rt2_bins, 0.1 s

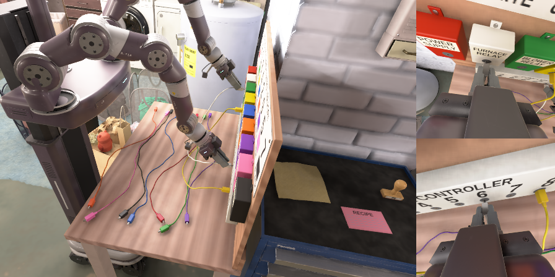R 572 -28 87, 70 0 -72, 0 -100 0, 13. L 571 311 255, 70 0 -71, 0 -100 0, 13. Base. Camera 566 -735 769, -8 77 -63, 98 17 8

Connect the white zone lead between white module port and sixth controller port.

0 132 128 127 128 128 128 254 131 128 128 128 128 128 254 128 128 128
